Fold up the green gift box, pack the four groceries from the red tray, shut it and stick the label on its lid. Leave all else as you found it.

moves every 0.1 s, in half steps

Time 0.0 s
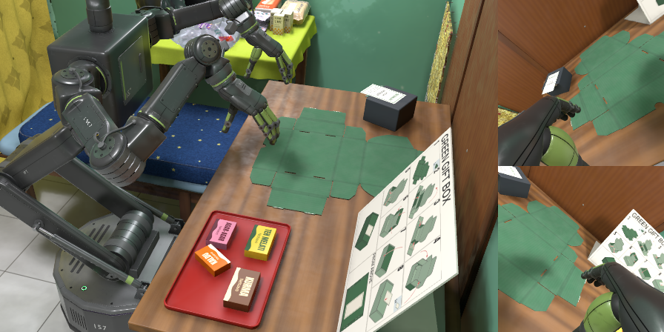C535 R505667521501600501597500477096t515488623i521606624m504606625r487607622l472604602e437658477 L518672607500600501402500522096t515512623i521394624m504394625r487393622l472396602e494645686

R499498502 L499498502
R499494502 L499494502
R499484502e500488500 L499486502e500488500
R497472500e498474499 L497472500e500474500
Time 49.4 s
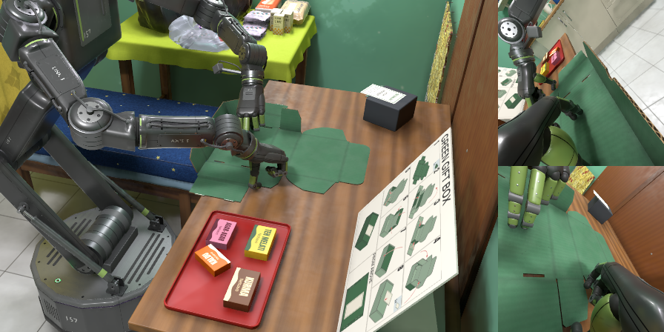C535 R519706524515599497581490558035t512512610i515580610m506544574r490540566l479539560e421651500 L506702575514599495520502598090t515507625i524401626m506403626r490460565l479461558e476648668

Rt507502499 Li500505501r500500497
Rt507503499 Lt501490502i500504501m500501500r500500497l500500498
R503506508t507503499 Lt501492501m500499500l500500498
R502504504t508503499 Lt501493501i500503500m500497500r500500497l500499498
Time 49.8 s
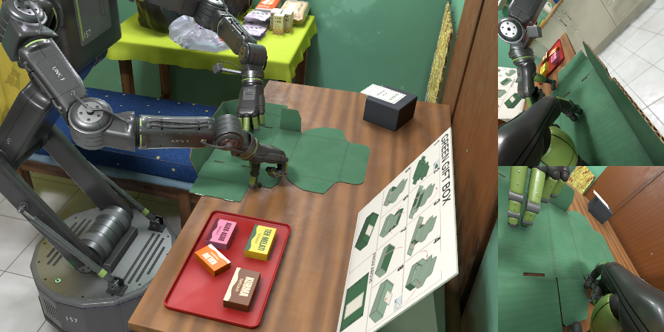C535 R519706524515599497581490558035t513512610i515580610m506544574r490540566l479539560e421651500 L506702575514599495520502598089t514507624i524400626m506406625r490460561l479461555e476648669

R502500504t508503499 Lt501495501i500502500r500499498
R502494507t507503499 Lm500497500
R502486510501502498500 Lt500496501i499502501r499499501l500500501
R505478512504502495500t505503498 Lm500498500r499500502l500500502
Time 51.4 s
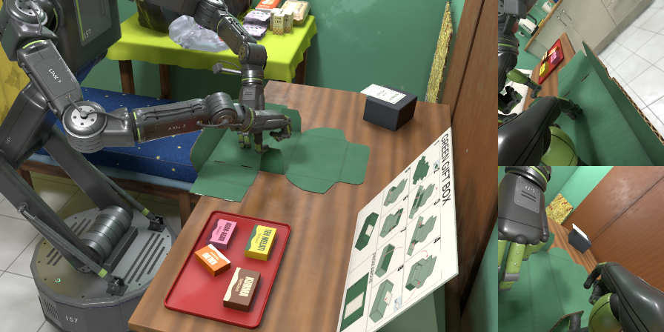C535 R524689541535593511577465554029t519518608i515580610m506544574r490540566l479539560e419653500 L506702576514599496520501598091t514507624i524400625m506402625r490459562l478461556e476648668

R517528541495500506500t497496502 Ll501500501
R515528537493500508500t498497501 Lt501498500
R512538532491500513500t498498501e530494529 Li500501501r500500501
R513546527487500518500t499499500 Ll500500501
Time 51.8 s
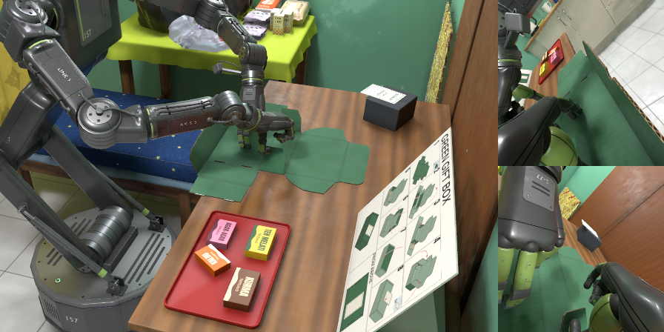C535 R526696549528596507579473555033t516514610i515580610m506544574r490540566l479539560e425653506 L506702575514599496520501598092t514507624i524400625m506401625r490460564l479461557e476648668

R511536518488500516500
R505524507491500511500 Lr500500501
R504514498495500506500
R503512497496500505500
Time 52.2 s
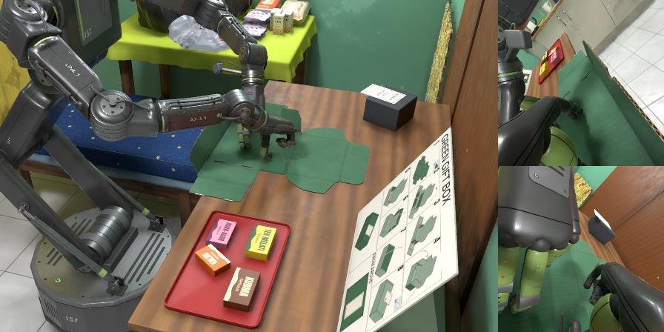C535 R527702551519598500581484557034t515513609i515580610m506544574r490540566l479539560e429652511 L506702576514599496520501598092t515507624i524400625m506401625r490460565l479461558e476648668

R498480490499500502500
R493438478503500497500t500500499
R486418464505500494500
R477420459507500492500
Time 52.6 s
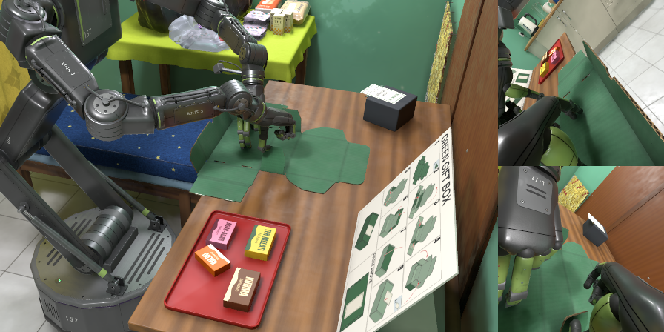C535 R525691546521598501580482557034t515513609i515580610m506544574r490540566l479539560e427649505 L506702575514599496520501598092t515507624i524400625m506401625r490460565l479461558e476648668

R462436456510502495500
R447450454510506498500
R433462455508508499500
R428468458507508501500e428482442
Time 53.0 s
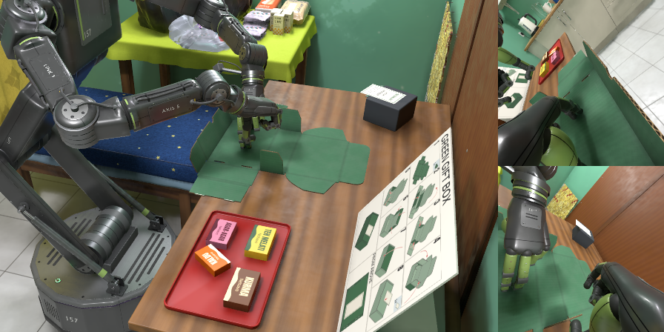C535 R513679537525597506582476552033t515513608i515580610m506544574r490540566l479539560e414646492 L506702575514599496520501598092t515507624i524400626m506401625r490460565l479461558e476648668

R450482469506504502500
R484496488
hold
R506502502
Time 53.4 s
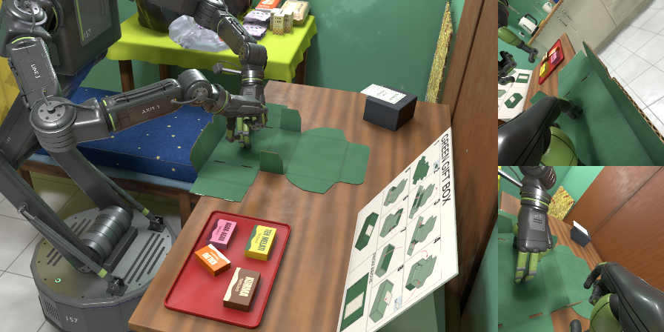C535 R506676533524597508583475550033t515513608i515580610m506544574r490540566l479539560e407644487 L506702575514599496520502598092t514507624i524400626m506401625r490460565l479461558e476648668

hold
hold
Rt500500503i500502504m500500503
Rt501494510i501509511m499502518
Rt500486514i502519514m498522541
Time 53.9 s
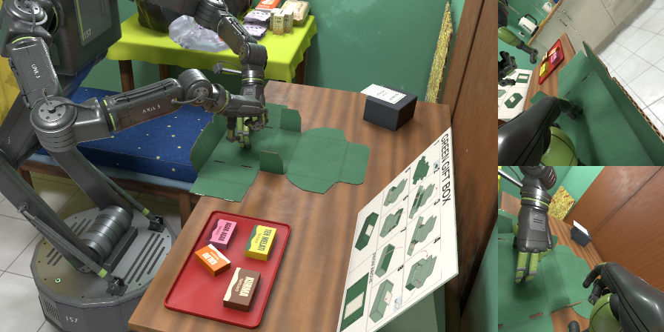C535 R506676533524597508583475550040t516510615i515587618m506544585r490540566l479539560e407644487 L506702575514599496520502598092t515507624i524400626m506401625r490460565l479461558e476648668

Rt496478511i507522509m499544545
Rt500481505i507513503m501554532
Rt501489501i506503501m502539511
Rt502497500i503500501m501523501
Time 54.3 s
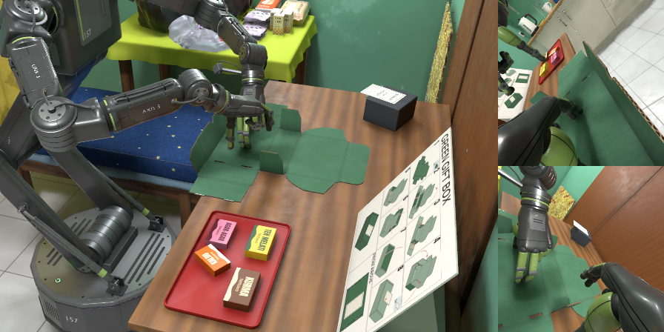C535 R506676533524597508583475550096t515489623i523604625m506599626r490540566l479539560e407644487 L506702575514599496520502598092t515507624i524400626m506401625r490460565l479461558e476648668

Rt500499500i501502500m500511499
R503502500t500504501i500497501m500497500
R474504490502508501500t500512501i500488501m500488500
R439508478504518501500t500512501
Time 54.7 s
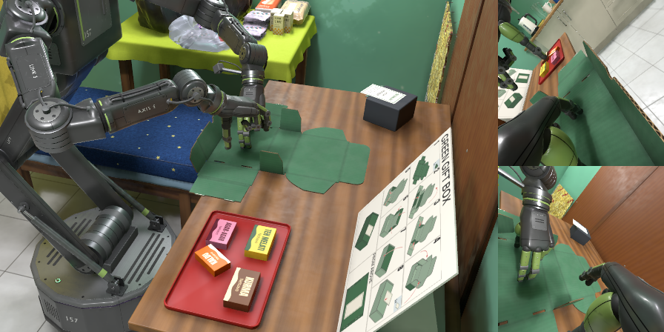C535 R501676532524597508585475547084t515496625i523596626m506596625r490540566l479539560e405644486 L506702575514599496520502598092t515507624i524400626m506401625r490460565l479461558e476648668

R420508470506522500500t500512500i500490499m500488500
R416508469506522500500t500510500i500492499m500488500
R416510472504522501500t500510500i500491500m500495500
R417512473504522501500t500505500i500495500m500495500
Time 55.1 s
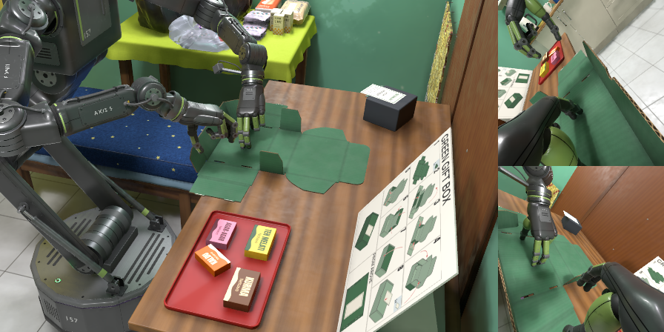C535 R482678526526596507591473531061t515509625i523585626m506585625r490540566l479539560e385642479 L506702575514599495520502598092t514508624i524400626m506401625r490460565l479461558e476648668

R421520478504522498500t500503500i500496500
R424530487505522494500t500502500i500499500m500497500
R430540495504522490500t500501500i500499500
R439546503503522487500t500503500i500498500m500498500
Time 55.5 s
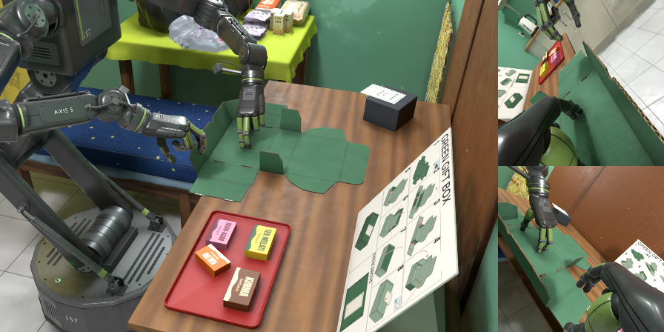C535 R465685523533594505593466514056t515511625i523583626m506582625r490540566l479539560e366636476 L506702575514599495520502598092t514507624i524400626m506401625r490460565l479461558e476648668

R447552509503520487500t499500500i500499500m501500500
R451560513503516484500
R462566520502510483500t500499500m500501500e464538519
R482564532501504487500
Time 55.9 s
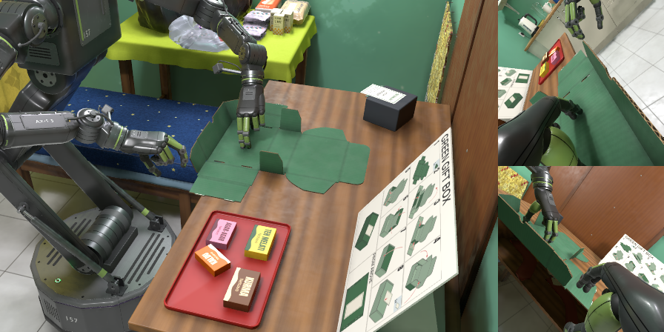C535 R455698527545589503589455505056t515511625i523582626m507582625r490540566l479539560e356640479 L506702575514599495520502598092t514507624i524400626m506401625r490460565l479461558e476648668

R503558548499502492500
R524538564500502497500
R538520557
R546506517
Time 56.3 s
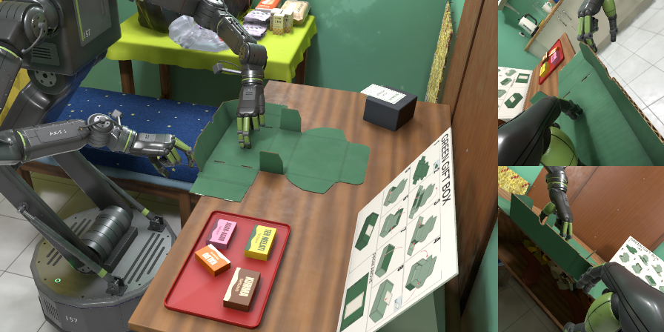C535 R461705538547588503588453503056t515511625i523582626m506582625r490540566l479539560e358658487 L506702575514599496520502598092t514507624i524400626m506401625r490460565l479461558e476648668

R550500483499500504500
R554494481499500510500
R555488492501500514500
R544482504500504518500
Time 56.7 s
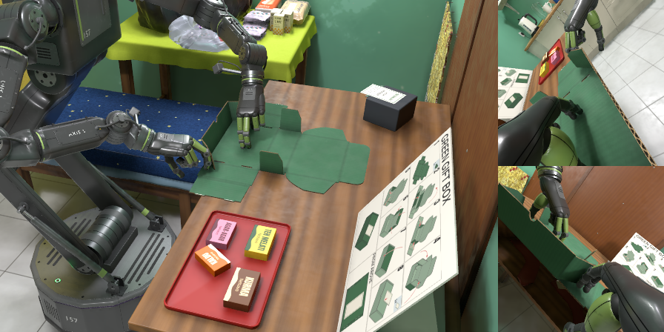C535 R471703534540591502591460503055t515511625i523581626m506582625r490540566l479539560e368659486 L506702575514599496520502598092t514507624i524400626m506401625r490460565l479461558e476648668

R532480512499508523500
R527480515499510523500e562500502
R527480515499510523500t500502500i500499500m500499500e564500506
R527480518500510521500t500507499i500497499m500496499r500500499l500500499e562508514
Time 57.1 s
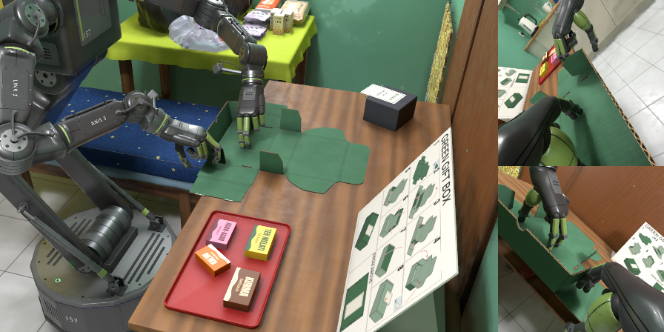C535 R475699537525597499597475496054t515512625i523580626m506582625r490540566l479539560e382659487 L506702575514599496520502598092t514507624i524400626m506401625r490460565l479461558e476648668

R526482522501510520500t500512499i500494500m500494499r500500497l501500497
R524482524501510520500t500499500i501502500m500499500r500500501l501500500
R521484524501510517500t500499500i501500500m500500501l500500501
R519490524501510511500m500499500r500500502
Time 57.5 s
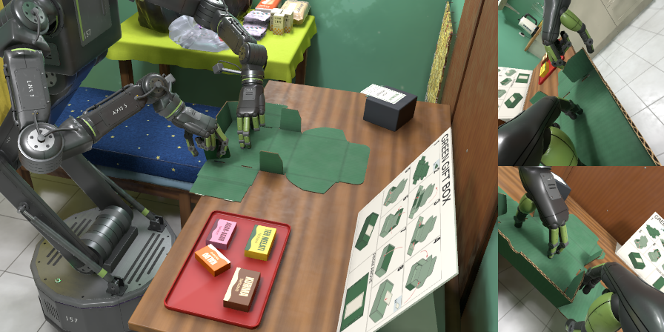C535 R479695543512599499599488488048t515516624i524578625m506579625r490540566l479539559e394662492 L506702575514599496520502598092t514507624i524400626m506401625r490460565l479461558e476648668

R514494523499508507500t500501500m500498500
R514496523500506506500i500499500
R513498522499506504500t500505500i500496500m500495500
R511498521i500496500
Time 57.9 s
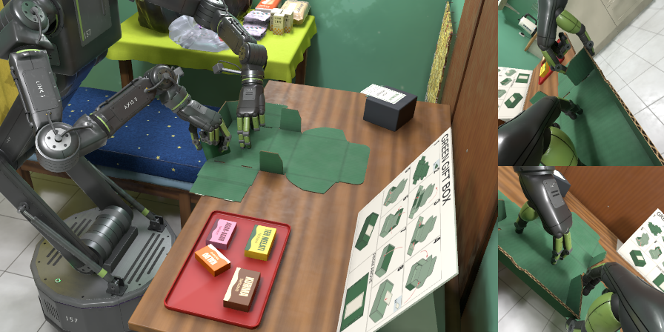C535 R480694547508600498598492483042t514518624i524574625m506575625r490540566l478539559e401664497 L506702575514599495520502598092t514507624i524400626m506401625r490460565l479461558e476648668

R507500519500500500500t500499500i500496500m500495500
R507500519t502503500i500501500m500501500
R507500517t501508499i500498500m500499499r500500498l501500499
R505500515t501514498i500496500m500496499r500500497l501500497
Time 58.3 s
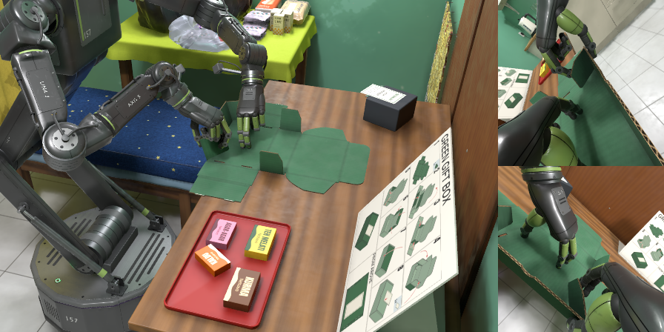C535 R481694551508600499598491483038t514520624i523573625m506573625r490540565l479539559e404666499 L506702575514599496520502598092t514507624i524400626m506401625r490460565l479461558e476648668

R504500514t501514498i500494499m500495499
R504500514t502513498i499492499m500494499r500500497l501500497
R502500513t502510498i499492498m500495499r500500497l501500498
R502500510t502509498i499493499m500495499l500500498
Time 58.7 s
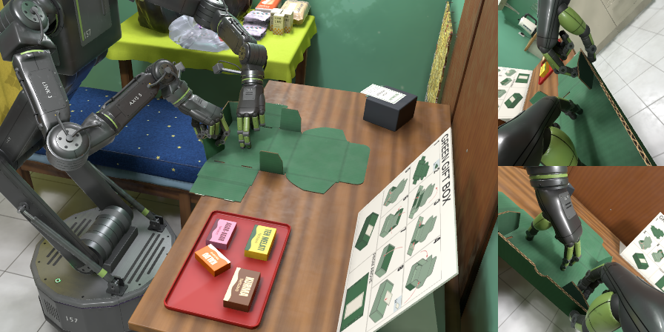C535 R480694554509600499598491483023t515529623i523566624m506566624r490540562l479539556e405667501 L506702575514599496520502598092t514507624i524400626m506401625r490460565l479461558e476648668

R502500507t501508498i500494499m500496499r500500497l500500498
R502500507m500497500l500500498
R502500507t501507499i500496499m500497500r500500497l500501498
R502500507t501507499r500501498l500501498
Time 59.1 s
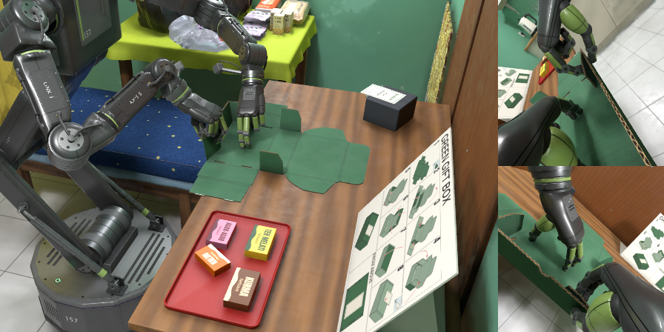C535 R480694555509600499598491483013t515533622i523561624m506562623r491540558l479540553e406667502 L506702575514599496520502598092t514507624i524400626m506401625r490460565l479461558e476648668

R503500505t501507499i500497500m500497500
R503502503t501507499i500496500m500497500r499501499l500501499
R504500501m500497500r499501499l500501499
R504498501t501506499i500495499m500497500
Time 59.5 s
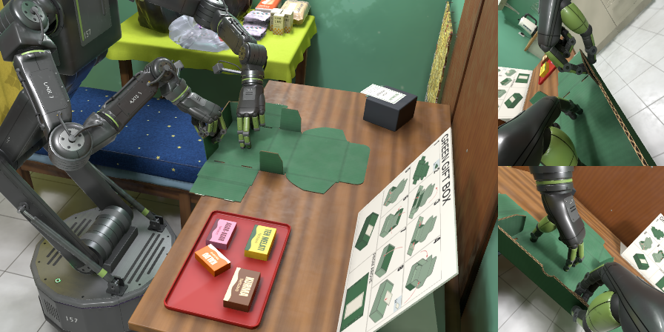C535 R480693556509600499598491483007t514536623i523559624m506558623r490541557l478541551e406667502 L506702575514599496520502598092t514507624i524400626m506401625r490460565l479461558e476648668

R506496500r500501499l500501499
R506494500t501503500i500498500r500501499
R501476498500498500500t501502499i500499500
R493436496501492496500t500501500i499500500m500501500r500500501l500499500e509472481
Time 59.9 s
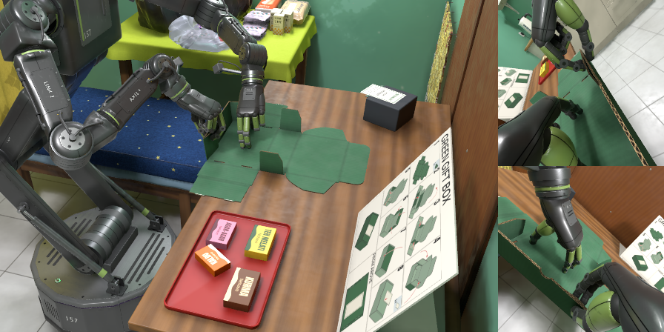C535 R479691556509600499598491484007t515535624i523559625m506557623r490542556l478542551e407667502 L506702575514599496520502598092t514507624i524400626m506401625r490460565l479461558e476648668

R490422494500490494500t499499499i500502499m500503500r500499501
R494454495t499495500i500506500m500507500l500499501
R501490498500498500500t500491501i501508501m500509502r500499504l501498503
Rt500492501i501507501m500508502l501499505
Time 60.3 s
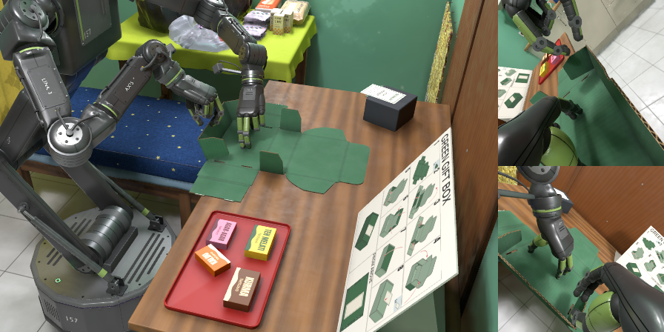C535 R477680555512599499599488489020t514530624i523565625m506565624r490540559l478540553e408662499 L506702576514599496520501598092t514507624i524400625m506401625r490460565l479461558e476648668

Rt501494501
Rr500500505l500500502
Rm500501500l500500502
R507504498i500501500r500500504
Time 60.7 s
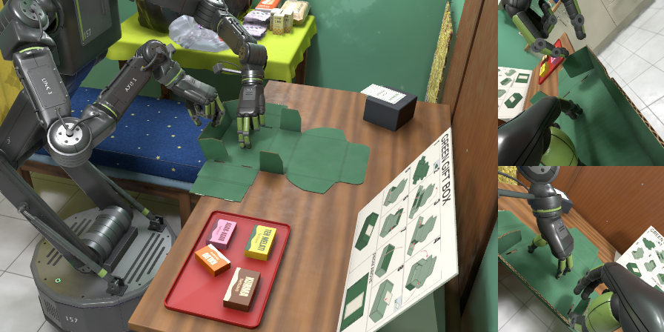C535 R478681555512599499599488489027t515526624i524567625m506568625r490540564l478540557e408662499 L506702575514599496520501598092t514507624i524400625m506401625r490460565l479461558e476648668

R510504498l500500502
R510504498l500500502
Rr500500501
hold
hold
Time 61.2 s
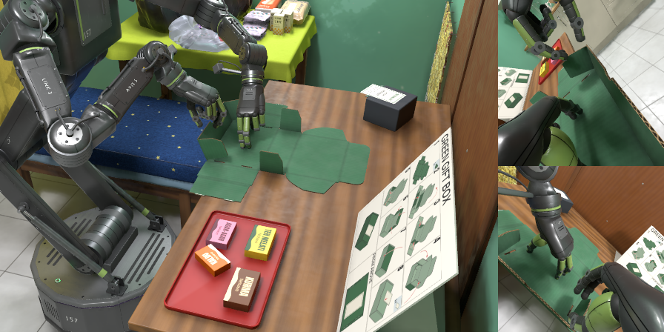C535 R478681555512599499599488489027t515526624i524568625m506568625r490540566l478540559e408662499 L506702575514599496520501598092t514507624i524400625m506401625r490460565l479461558e476648668

R490506478498500485500t500490500i500510500m500510500
R474512456496500468500t500486500i500514500m500514500l501499501
R464514447496498462500
R464512447496498462500
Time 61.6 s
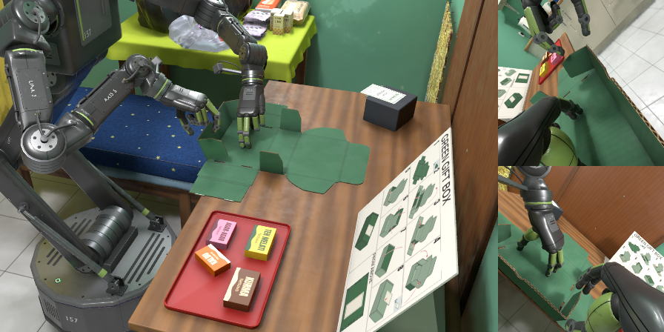C535 R474683547531595497595469490051t515514624i524580625m506580625r490540566l479539560e392662491 L506702575514599496520501598092t514507624i524400625m506401625r490460565l479461558e476648668

R467514447496500462500
R467518447498500463500
R464526447498498463500e394458476
R462534446496498462500e404460485
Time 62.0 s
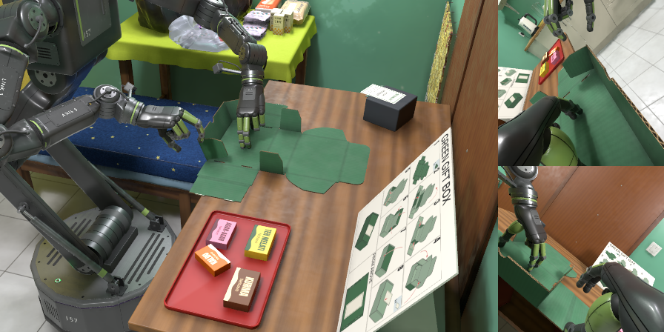C535 R466686535557582494582443491055t515512624i524582625m506582625r490540566l479539560e367655484 L506702575514599496520501598092t514507624i524400625m506401625r490460565l479461558e476648668

R460542446496498462500e419466493
R458546447496496465500e435476501
R464552456496498465500e454502513
R474560463498502463500e473532524
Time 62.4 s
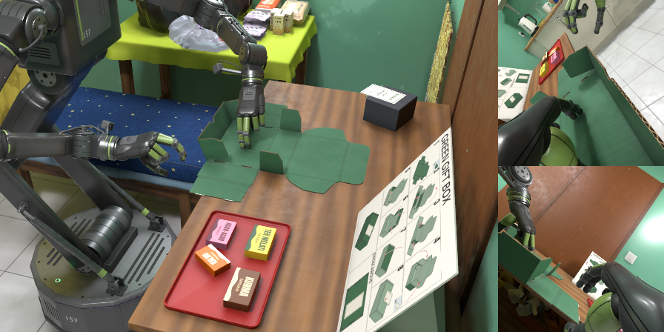C535 R457695524577564493564423495055t515512624i524582625m506582625r490540566l479539560e353651485 L506702575514599496520502598092t514507624i524400626m506401625r490460565l479461558e476648668

R486570474496506462500e488564540
R495578485495510463500e504584556
R501582493496512465500
R507578492496510468500
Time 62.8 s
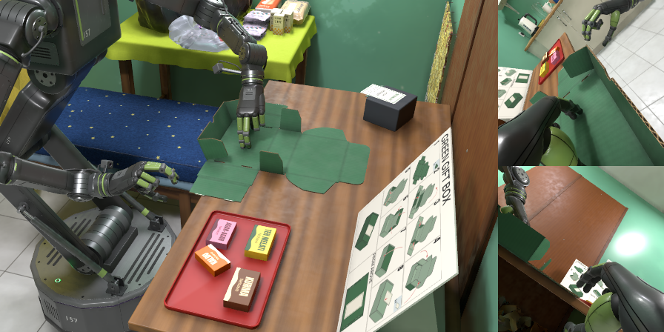C535 R455710519591540486539408494055t515512624i524582625m506582625r490540566l479539560e353667496 L506702575514599496520502598092t514507624i524400626m506401625r490460565l479461558e476648668

R522564490496508475500
R542540486496506483500
R560520483499504492500
R570504484
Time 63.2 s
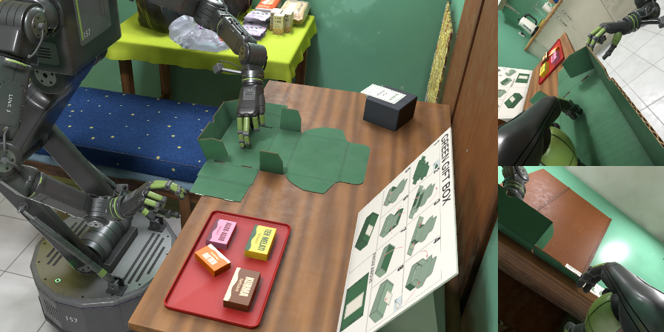C535 R462720516595525482525403495055t515512624i524582625m506582625r490540566l479539560e363679506 L506702575514599496520502598092t514507624i524400626m506401625r490460565l479461558e476648668

R553480488
R524460494
R506446500499498504500
R505440504499496507500
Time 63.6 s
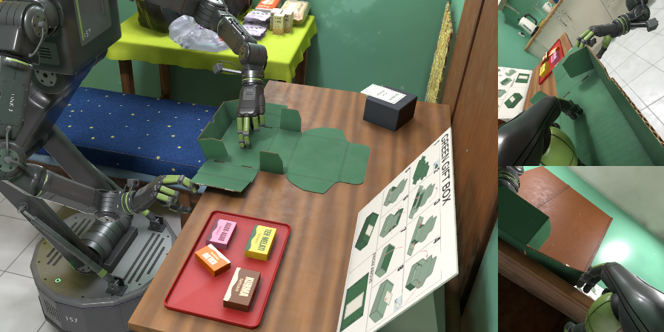C535 R469712515595526482526404495055t515512624i524582625m506581625r490540566l479539560e364676503 L506702575514599496520502598092t514507624i524400626m506401625r490460565l479461558e476648668

R506440505502488510500
R506442508502480513500
R508438515500476518500
R510436525500474524500i500501500
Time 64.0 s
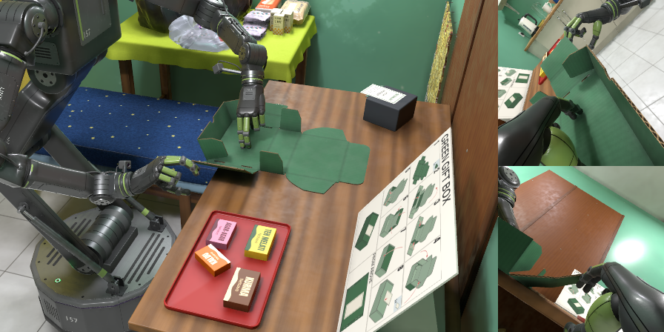C535 R469701517594534492534406497055t515512624i524581625m506582625r490540566l479539560e360665492 L506702575514599496520502598092t514507624i524400626m506401625r490460565l479461558e476648668

R512436535502478528500i500501501
R516436543499484531500
R517444550498490533500
R518452553498492533500e520472480
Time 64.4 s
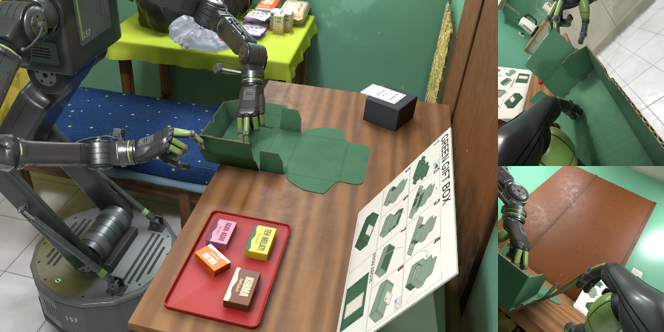C535 R471687525584554505553416504055t515512624i524581626m506582625r490540566l479539560e359654485 L506702575514599496520502598092t514507624i524400626m506401625r490460565l479461558e476648668

R518462553498492533500i500501500e538470478
R519472551495490533500i500502500
R519478551494488534500
R520480553494488537500
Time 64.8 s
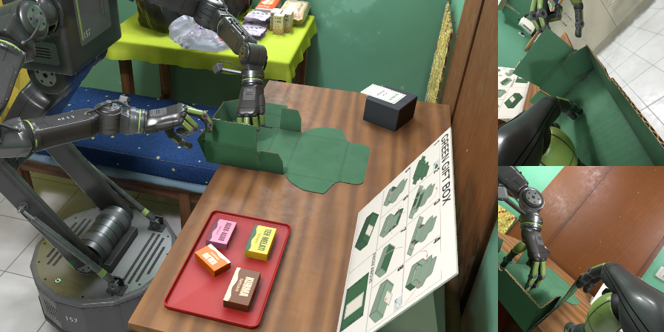C535 R474679539566575509574433511055t515512624i523582626m506582625r490540566l479539560e369648481 L506702575514599496520502598092t514507624i524400626m506401625r490460565l479461558e476648668

R510478546494484534500t500505500i500496499m500496500
R489470530492476530500
R478464516492474527500t500505500i500495499m500495500
R484462510492474525500t500504500i501496500m500496500
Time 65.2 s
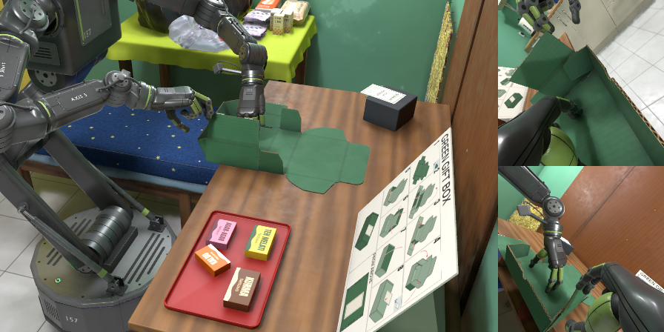C535 R471673546546588512584453527047t515516624i523578625m506578625r490540566l479539560e378638477 L506702575514599496520502598092t514507624i524400626m506401625r490460565l479461558e476648668

R498466509489474522500t500504500i501496500m500496500
R518468510483474520500t500504500i500498500m500499500r500500499l500500499
R536474508480474517500t500509499i499496500m500497499r500500497l500500497
R548482502480472514500t500502500i500498500m500497500r499500500l500501500
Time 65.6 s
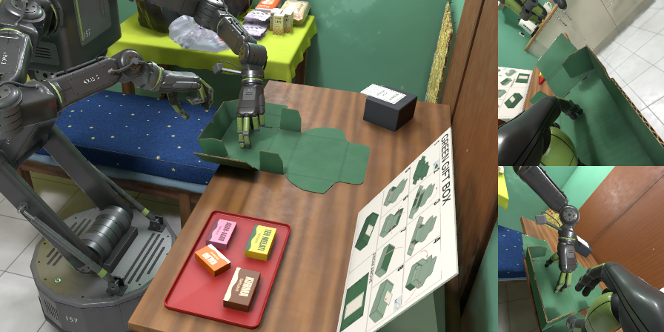C535 R471667548532594510583467545039t515520624i524574625m506575625r490540566l479539559e387629476 L506702575514599495520502598092t514507624i524400626m506401625r490460565l479461558e476648668

R561492495484468510500t500503500i500491500m500496500r500500501l500500501
R570502490488466505500t500502501i500497501m500497501
R577506485487464502500i500496500m500496500
R580508482487464499500t500504500i500497500m500496500
